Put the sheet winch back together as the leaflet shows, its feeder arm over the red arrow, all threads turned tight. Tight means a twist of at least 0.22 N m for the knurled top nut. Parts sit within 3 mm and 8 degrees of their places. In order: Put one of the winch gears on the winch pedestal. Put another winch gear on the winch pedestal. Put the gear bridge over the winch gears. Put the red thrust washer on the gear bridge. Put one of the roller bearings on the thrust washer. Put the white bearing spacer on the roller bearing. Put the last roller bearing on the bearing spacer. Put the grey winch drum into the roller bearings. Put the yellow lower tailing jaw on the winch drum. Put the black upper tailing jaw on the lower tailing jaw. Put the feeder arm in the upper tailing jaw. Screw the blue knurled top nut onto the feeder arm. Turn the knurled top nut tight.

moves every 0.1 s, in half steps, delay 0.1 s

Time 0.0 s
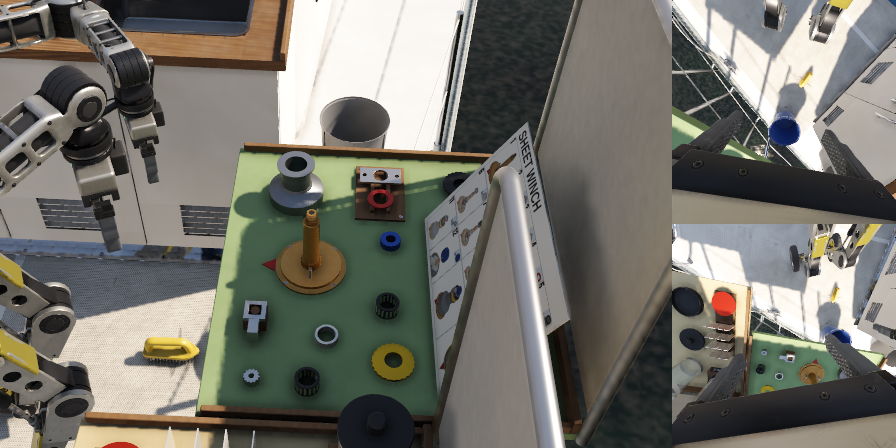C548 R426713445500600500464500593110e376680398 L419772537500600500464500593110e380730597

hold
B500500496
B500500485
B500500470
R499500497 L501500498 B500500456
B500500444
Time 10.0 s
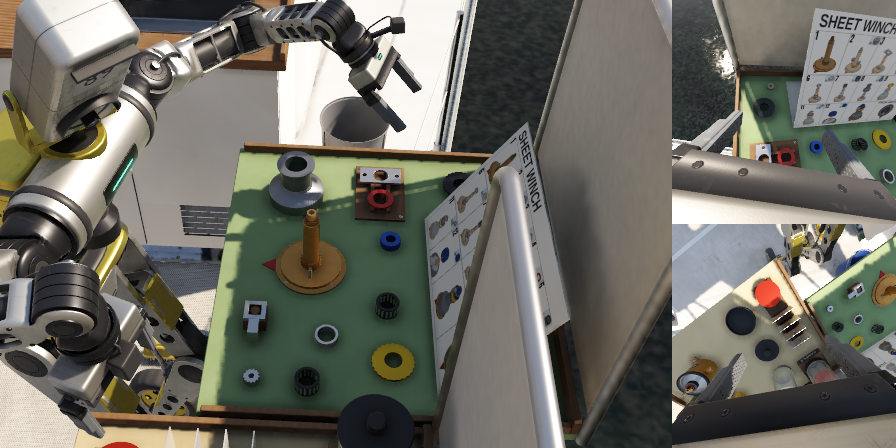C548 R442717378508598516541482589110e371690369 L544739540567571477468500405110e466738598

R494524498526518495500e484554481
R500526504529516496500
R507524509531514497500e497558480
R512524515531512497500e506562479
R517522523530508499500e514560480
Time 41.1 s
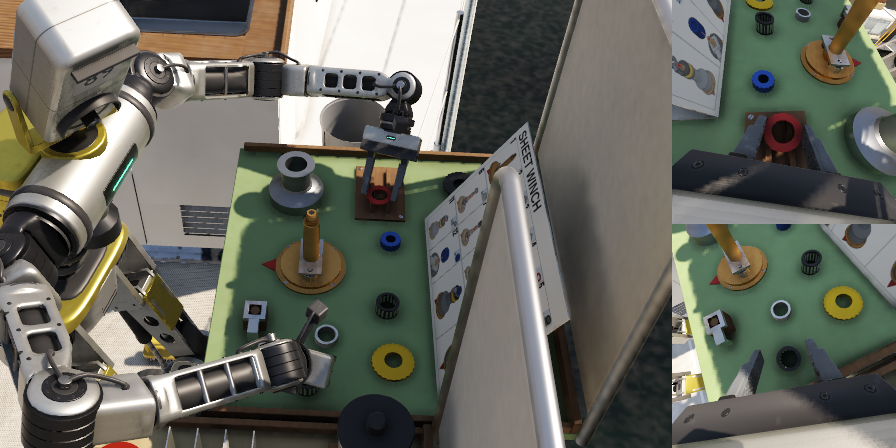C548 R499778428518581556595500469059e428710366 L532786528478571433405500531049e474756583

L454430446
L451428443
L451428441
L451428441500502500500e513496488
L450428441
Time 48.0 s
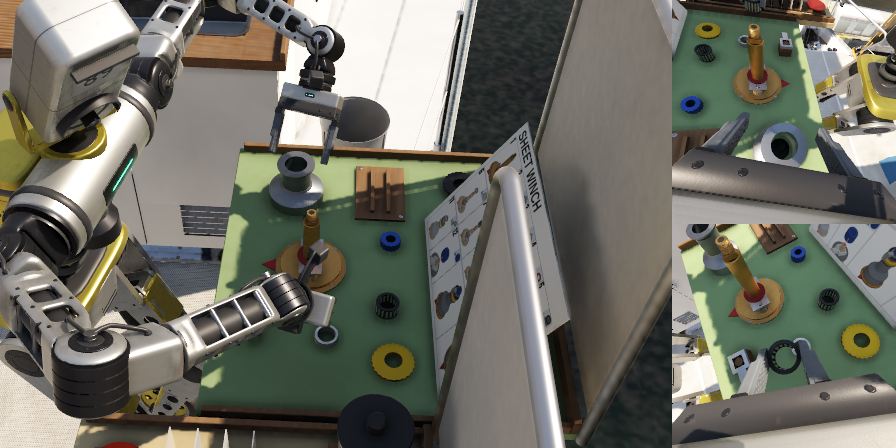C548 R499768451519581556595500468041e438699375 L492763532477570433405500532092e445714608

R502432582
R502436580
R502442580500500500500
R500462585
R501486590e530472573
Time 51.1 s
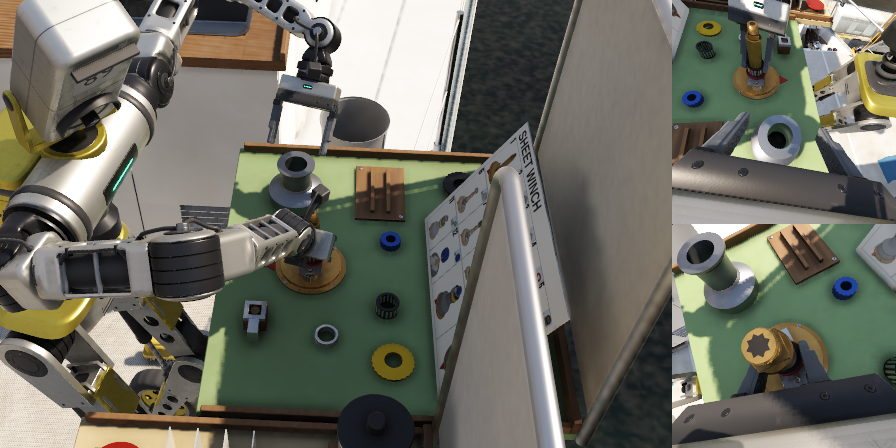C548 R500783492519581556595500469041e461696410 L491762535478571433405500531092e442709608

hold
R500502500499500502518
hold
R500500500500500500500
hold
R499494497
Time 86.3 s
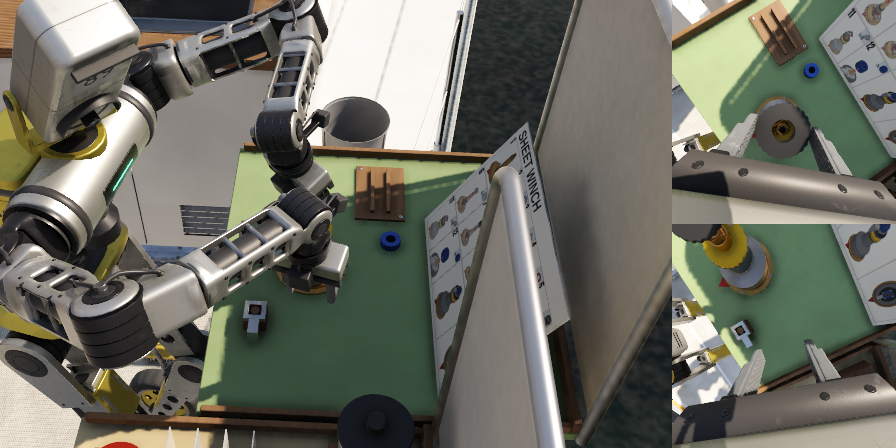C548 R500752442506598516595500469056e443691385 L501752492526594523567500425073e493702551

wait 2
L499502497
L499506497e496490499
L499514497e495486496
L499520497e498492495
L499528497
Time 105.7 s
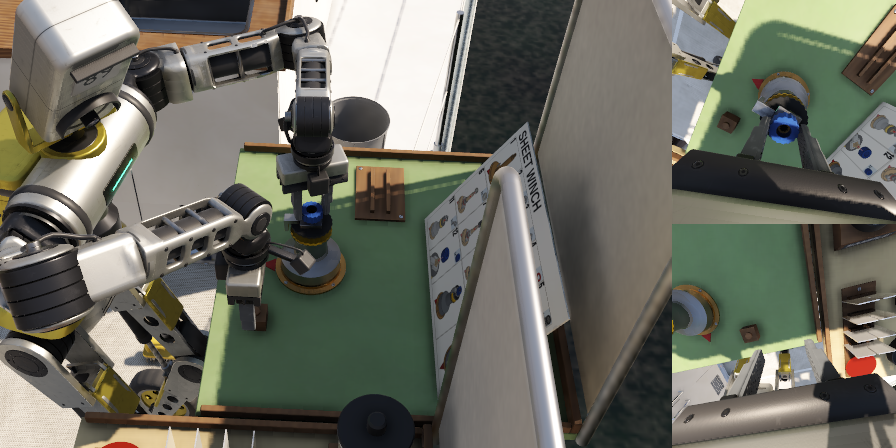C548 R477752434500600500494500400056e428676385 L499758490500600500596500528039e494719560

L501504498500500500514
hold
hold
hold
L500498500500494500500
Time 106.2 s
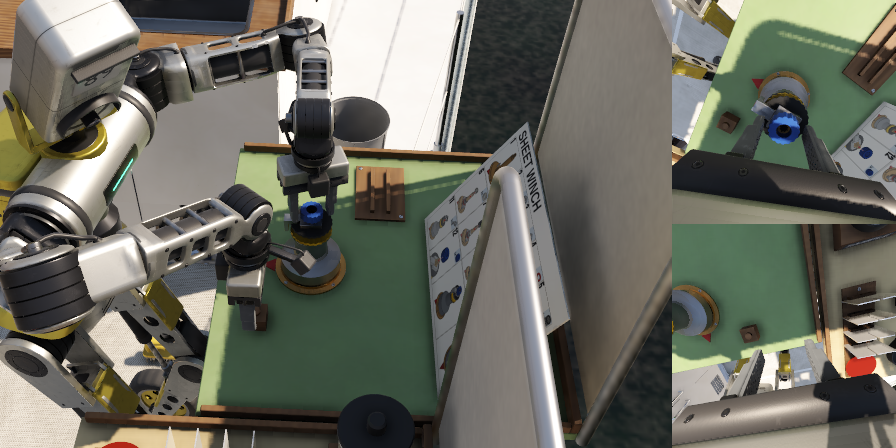C548 R477752434500600500494500400056e428676385 L499758490500600500596500528053e494719560

L500498500500458500500
L500500500500418500500e497484501
L500500500500400500500
L500500500500396500500
L500500500500396500500
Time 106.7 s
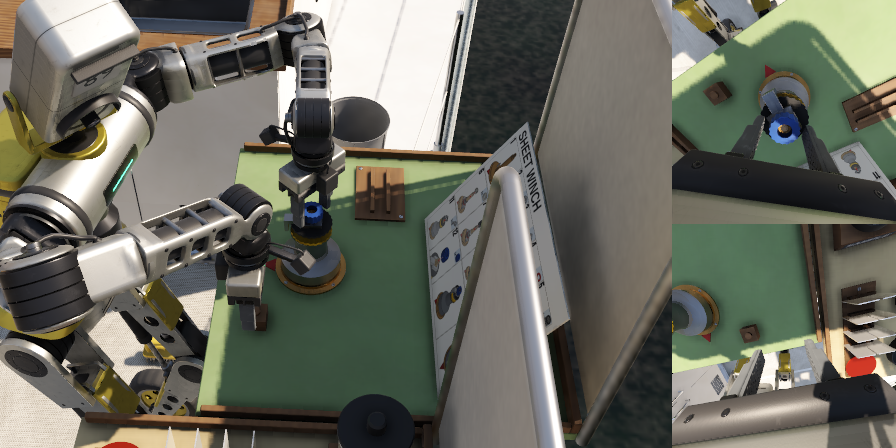C548 R477752434500600500494500400056e428676385 L499758490500600500563500578053e494717560

L500500500500396500500
L500500500500396500500
L500500500500396500500
L500500500500396500500
L500500500500396500500e497484503
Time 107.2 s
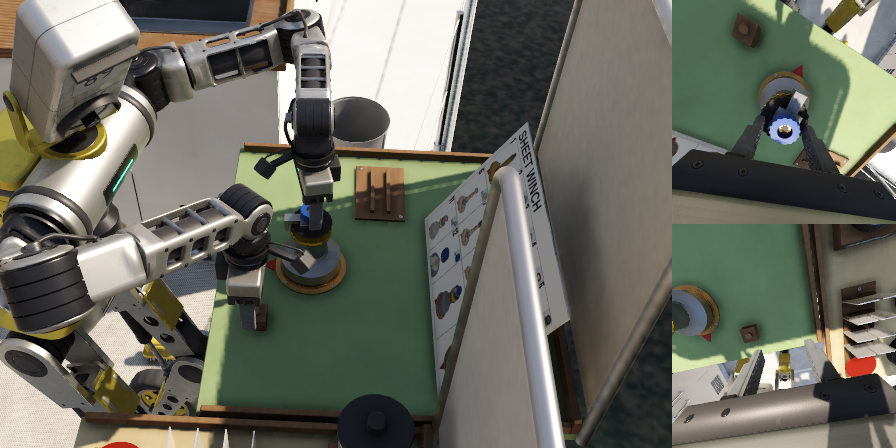C548 R477752434500600500494500400056e428676385 L499758490500600500471500596053e494716561

L499500502500396500500
L500500500500396500500
L500500500500396500500
L500500500501398498500
L500500500501398498500
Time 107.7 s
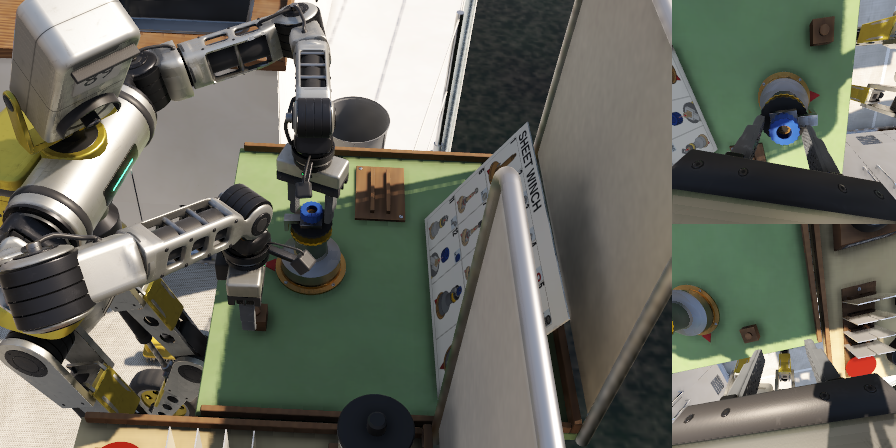C548 R477752434500600500494500400056e428676385 L499758490500600500404500529053e493713561

L500500500500396500500e497486503
L500500500498396499500
L500500500500396500500
L500500500500396500500
L500500500500396500500
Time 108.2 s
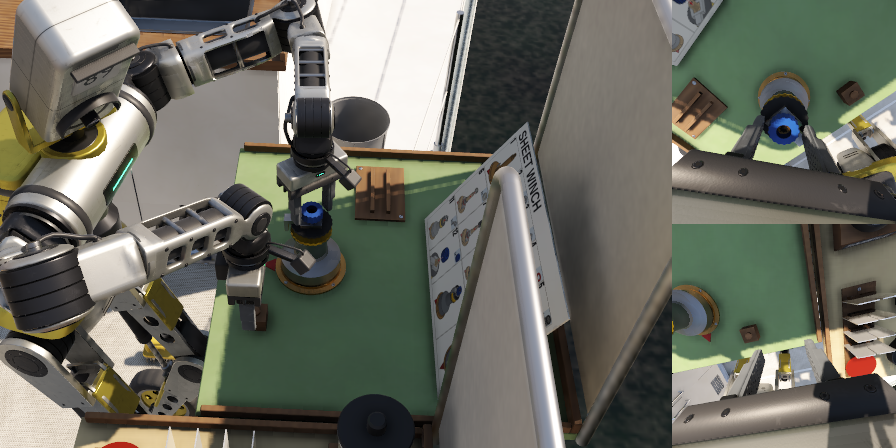C548 R477752434500600500494500400056e428676385 L499758490500600500422500438053e492710561

L500500500500396500500e495482502
L500500500500396500500
L500500500500396500500
L500500500500398500500
L500500500500398500500
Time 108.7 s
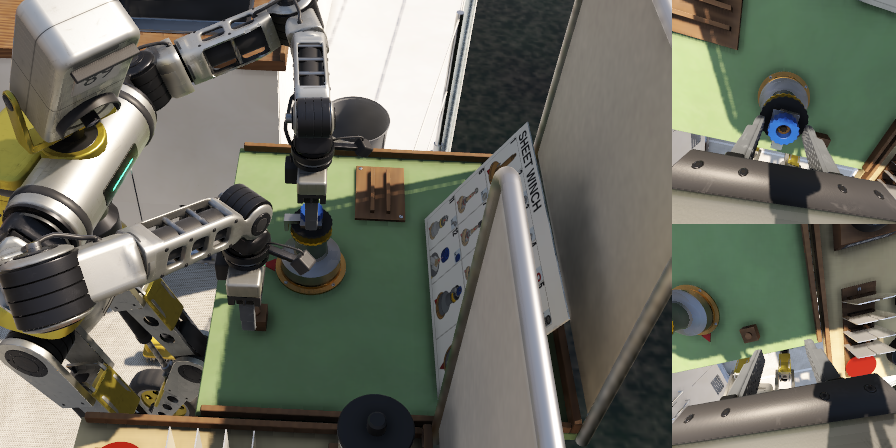C548 R477752434500600500494500400056e428676385 L499758490500600500508500400053e491706562

L500500500500404500500
L500500500500438500500
hold
hold
hold
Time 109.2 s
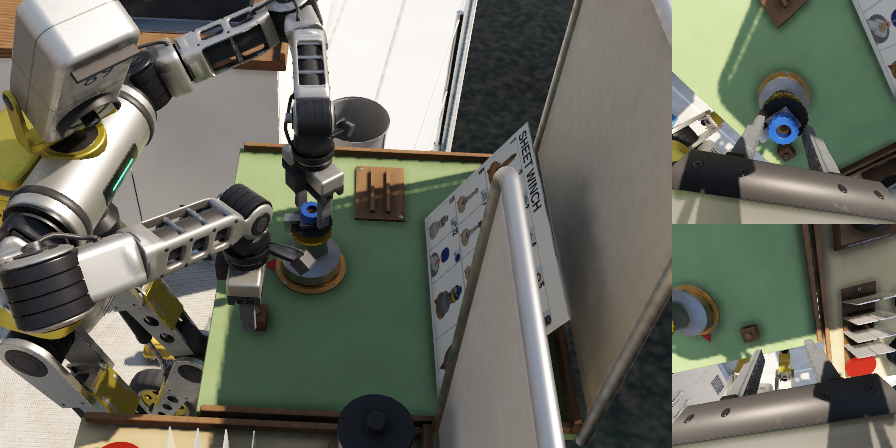C548 R477752434500600500494500400056e428676385 L499758490500600500560500420053e491704562

L500500500500500500478
hold
hold
hold
L500500500500524500500
L500500500500566500492e501502498
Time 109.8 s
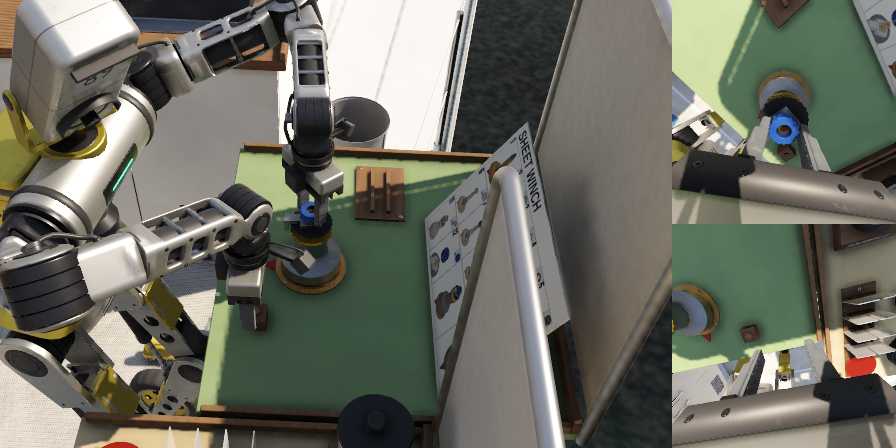C548 R477752434500600500494500400056e428676385 L499758490500600500560500420038e491704562

L501500498500594500500
L501500498500604500500
L501500498500604500500
L501500498500604500500
L501500498500604500500
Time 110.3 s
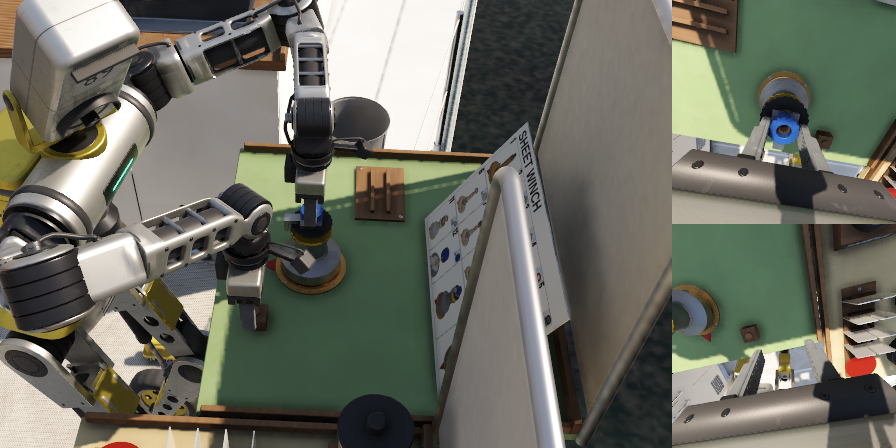C548 R477752434500600500494500400056e428676385 L499758490500600500483500401038e492707562

L501500498500606500500e502508501
L501500498500606500500
L501500498500604500500
L501500498500604500500
L501500498500606500500
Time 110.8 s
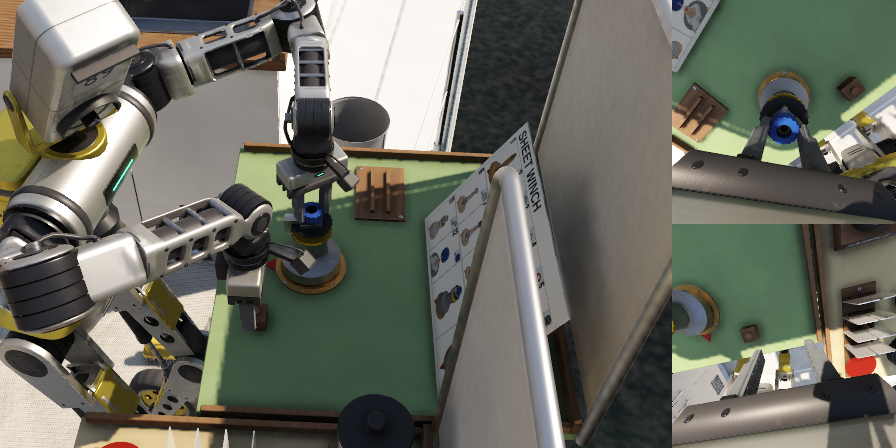C548 R477752434500600500494500400056e428676385 L499758490500600500413500451038e493710561

L501500498500606500500e503508499
L501500498500604500500
L501500498500604500500
L501500498500604500500
L501500498500604500500
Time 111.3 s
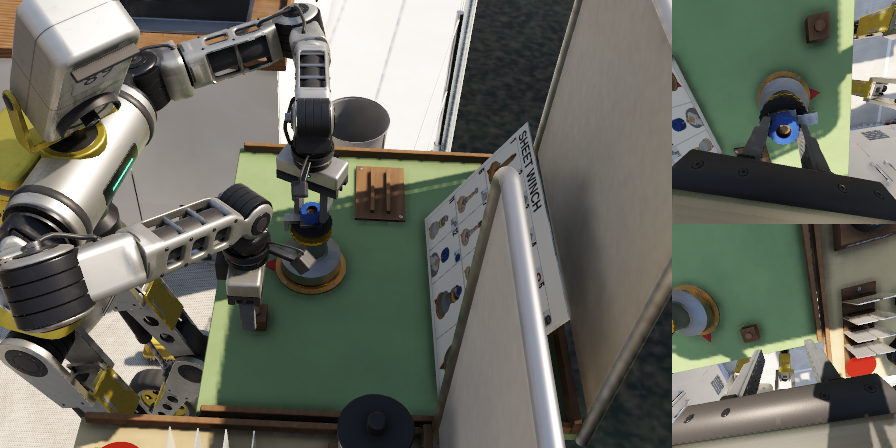C548 R477752434500600500494500400056e428676385 L499758490500600500415500553038e493713561

L501500498500606500500e501502498
L501500498500606500500
L501500498500604500500
L501500498500604500500
L501500498500606500500
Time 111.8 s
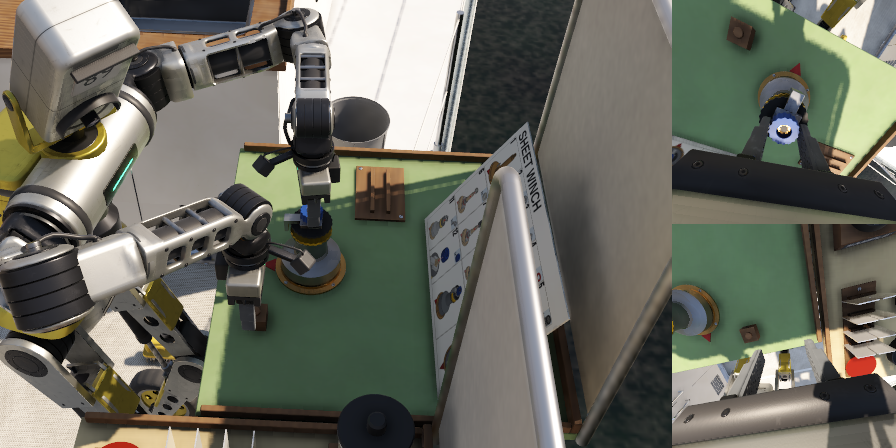C548 R477752434500600500494500400056e428676385 L499758490500600500487500599038e494716561

L500500500500606500500
L500500500500604500500
L500500500500604500500e501504498
L501500498500606500500
L500500500500582500500
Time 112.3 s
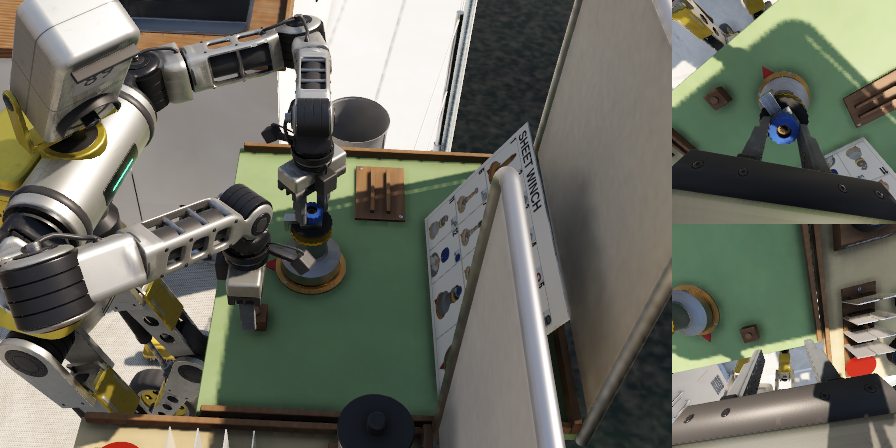C548 R477752434500600500494500400056e428676385 L499759490500600500575500566038e494718561

L500500500500540500500
hold
hold
L500500500500500500515
hold
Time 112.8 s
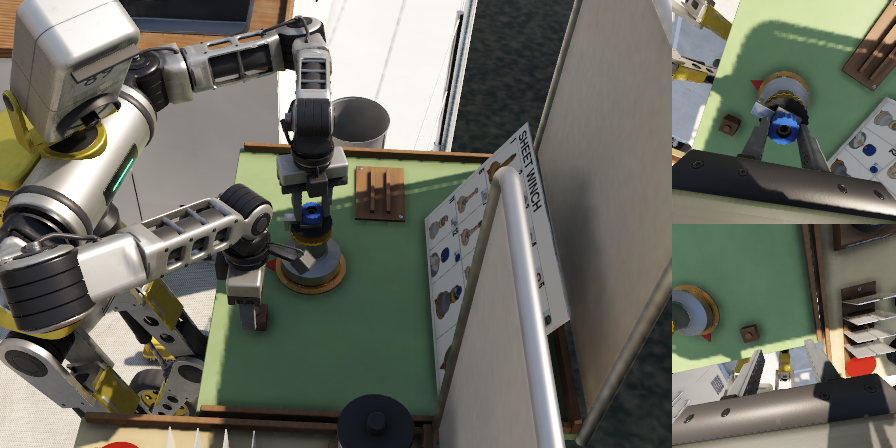C548 R477752434500600500494500400056e428676385 L499759490500600500597500524038e494719560

hold
hold
L500500500500492500500
L500500500500456500500
L500500500500416500500
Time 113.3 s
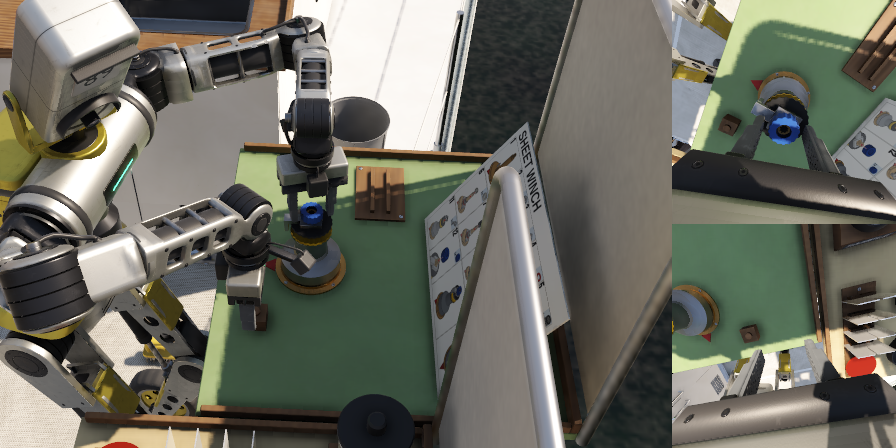C548 R477752434500600500494500400056e428676385 L499759490500600500597500526053e494719560

L500500500500398500500e498486499
L500500500500396500500
L500500500500396500500
L500500500500396500500
L500500500500396500500
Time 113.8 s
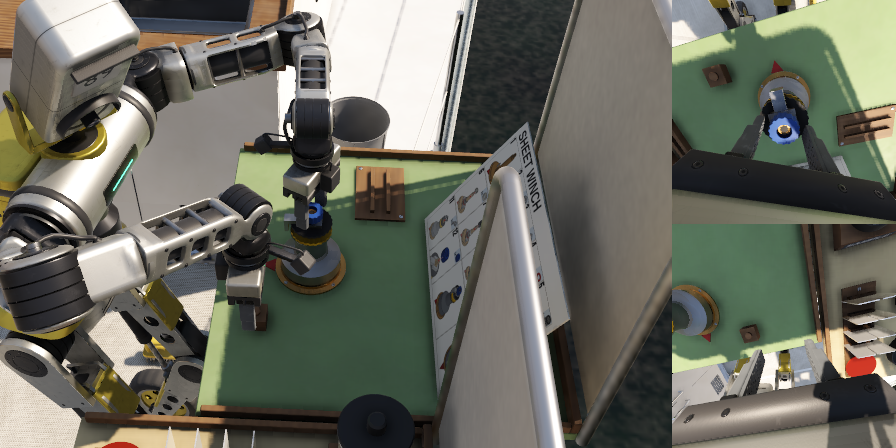C548 R477752434500600500494500400056e428676385 L499759490500600500541500591053e494717561

L500500500500396500500
L500500500500394500500e497486501
L500500500500394500500
L500500500500396500500
L500500500500396500500
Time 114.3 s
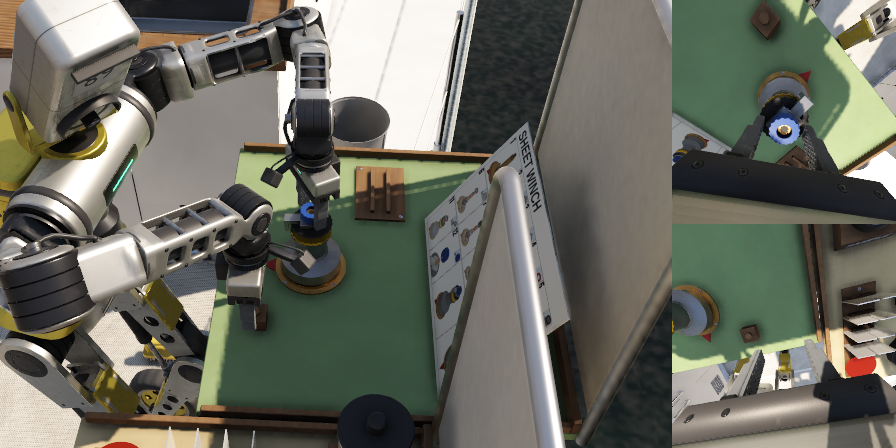C548 R477752434500600500494500400056e428676385 L499759490500600500446500584053e493714561

L500500500498396499500
L500500500498396499500e497488503
L500500500500396500500
L500500500500394500500
L500500500500394500500
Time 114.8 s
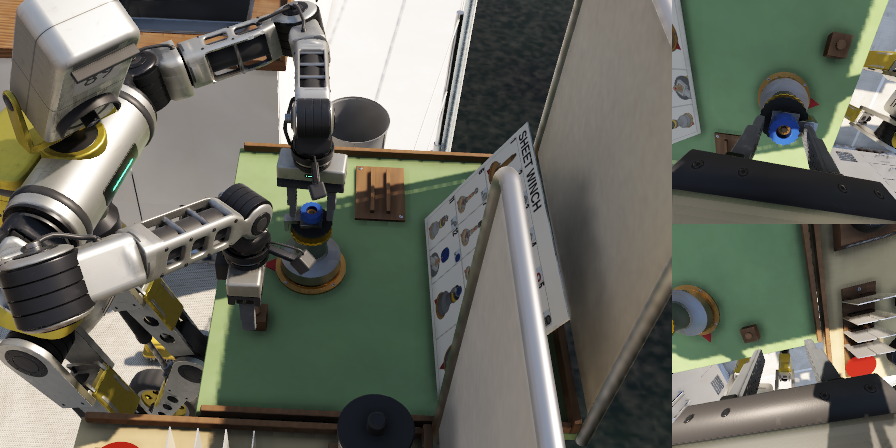C548 R477752434500600500494500400056e428676385 L499759490500600500400500503053e493712562

L500500500500396500500e496482499
L500500500500396500500
L500498500500396500500
L500500500500396500500
L500500500500396500500
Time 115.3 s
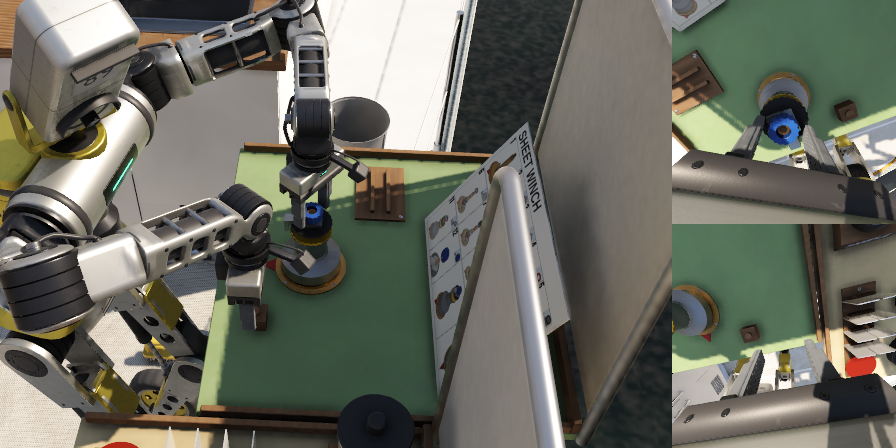C548 R477752434500600500494500400056e428676385 L499759490500600500435500424053e492708562

L500500500500396500500
L500500500500394500500
L500500500500394500500e494480498
L500500500500402500500
L500500500500440500500
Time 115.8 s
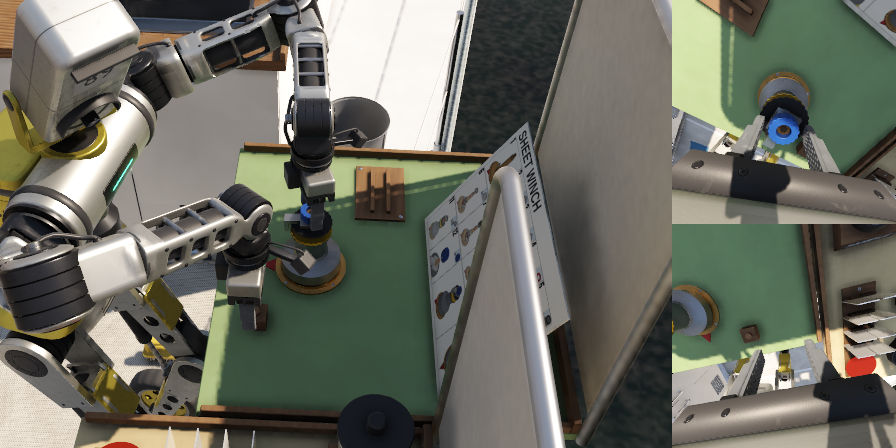C548 R477752434500600500494500400056e428676385 L499759490500600500536500407053e491705562

L500500500500480500500
hold
L500500500500500500500
L500500500500500500478
hold
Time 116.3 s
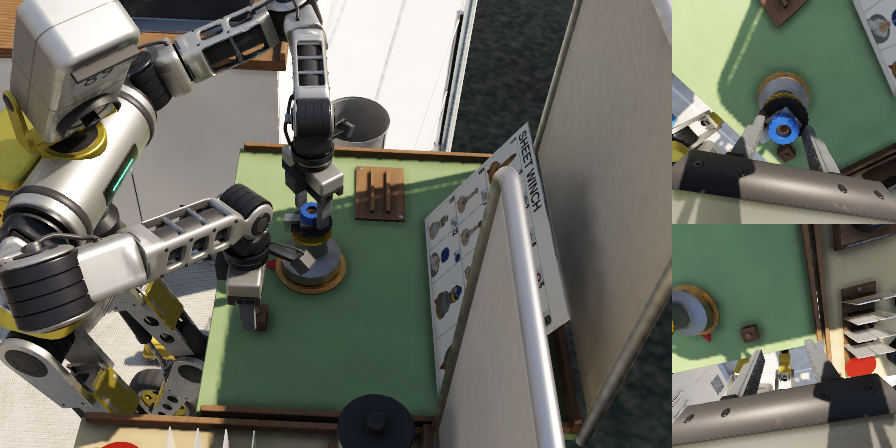C548 R477752434500600500494500400056e428676385 L499759490500600500560500420053e491704562

hold
hold
L500500500500524500492
L501500498500564500500
L501500498500594500500
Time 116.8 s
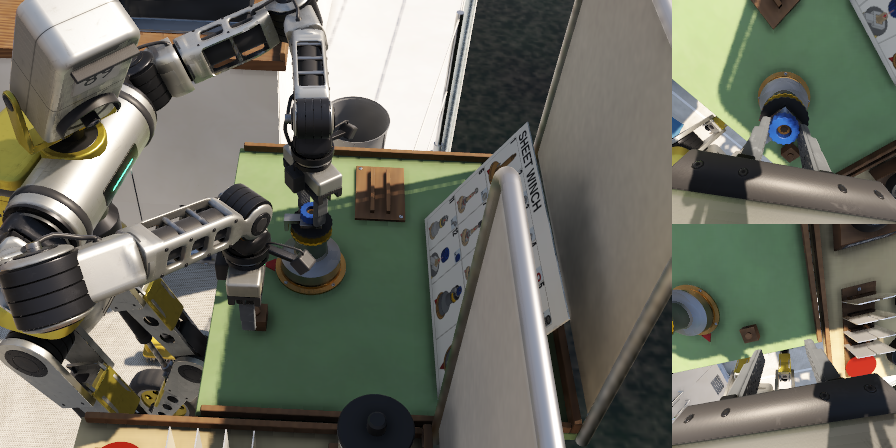C548 R477752434500600500494500400056e428676385 L499759490500600500548500412038e491704562

L501500498500604500500
L501500498500604500500
L501500498500604500500e503508499
L501500498500606500500
L501500498500606500500
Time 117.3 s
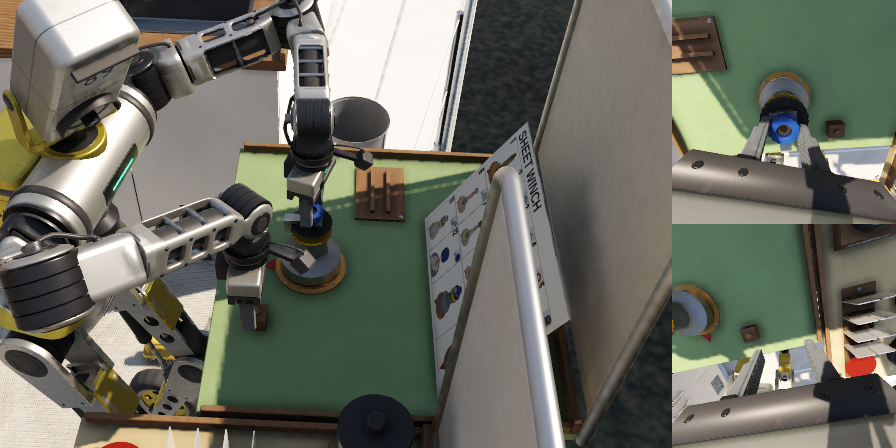C548 R477752434500600500494500400056e428676385 L499759490500600500456500410038e492708562

L501500498500604500500
L501500498500604500500
L501500498500606500500
L501500498500606500500e502508501
L501500498500604500500
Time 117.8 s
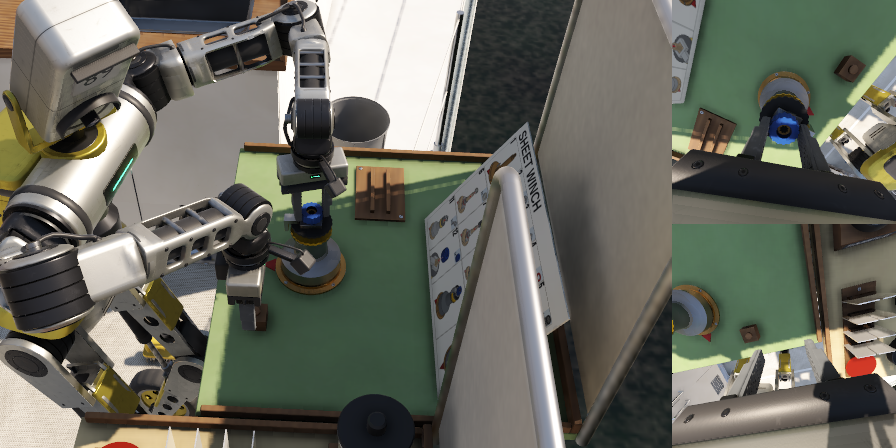C548 R477752434500600500494500400056e428676385 L499759490500600500401500487038e493712561

L501500498500604500500
L501500498500604500500
L501500498500606500500e501504496
L501500498500606500500
L501500498500604500500
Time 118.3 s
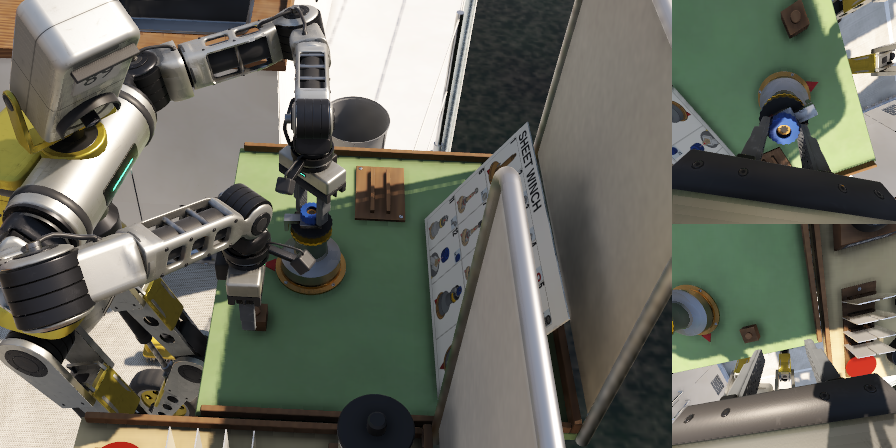C548 R477752434500600500494500400056e428676385 L499759490500600500434500575038e493714561

L501500498500604500500
L501500498500604500500
L501500498500606500500
L501500498500606500500e501504496
L500500500500604500500
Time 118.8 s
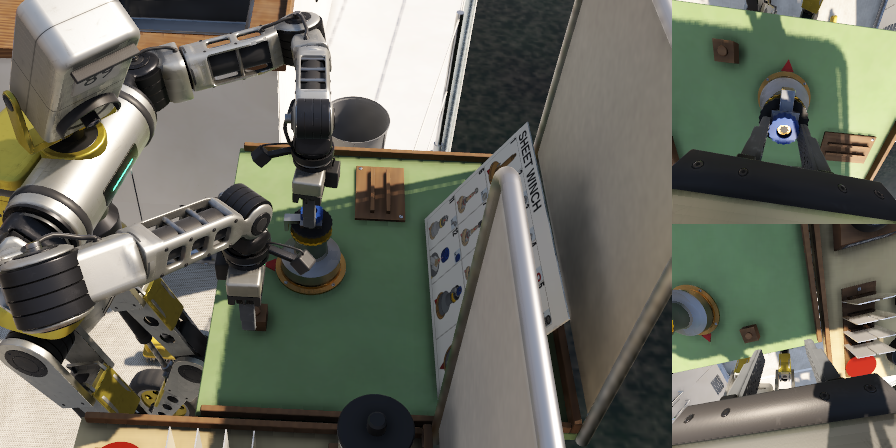C548 R477752434500600500494500400056e428676385 L499759490500600500526500597038e494717561

L500500500500604500500
L500500500502606501500
L501500498500606500500
L501500498500580500500
L500500500501538498500
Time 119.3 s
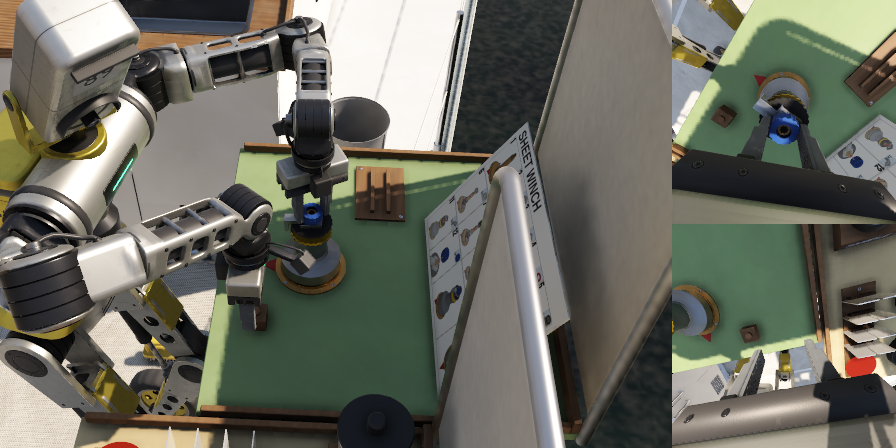C548 R477752434500600500494500400056e428676385 L499759490500600500594500534038e494719560

L500500500500510500500
L500500500500502500500
hold
hold
L500500500500500500515
hold
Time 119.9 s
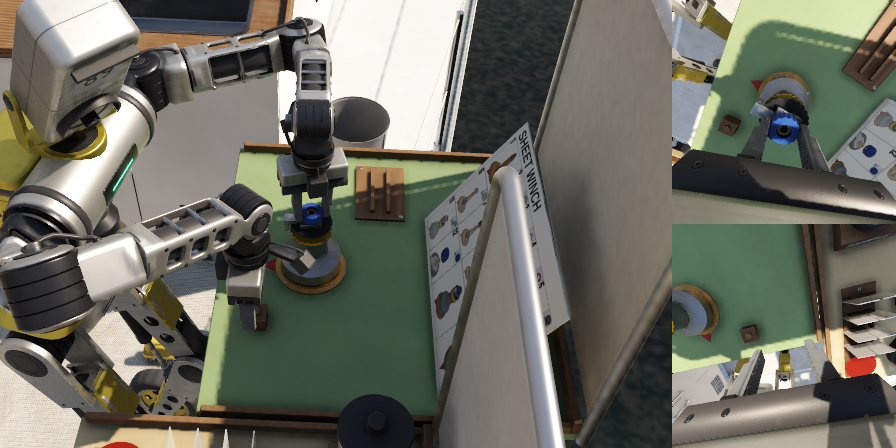C548 R477752434500600500494500400056e428676385 L499759490500600500597500525038e494720560

hold
hold
L500500500500476500500
L500500500500434500500e499490504
L500500500500406500500
